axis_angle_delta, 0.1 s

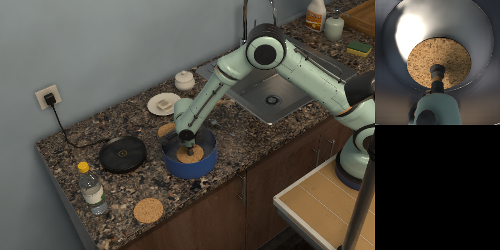R 710 308 29, 0 0 -100, 100 -2 0, 0. Camera -184 829 1108, 64 -37 -67, -57 -82 -9

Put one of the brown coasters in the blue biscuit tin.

position: 0.0 -0.1 -1.7; rotation: 0.69 -0.67 0.25 0.2
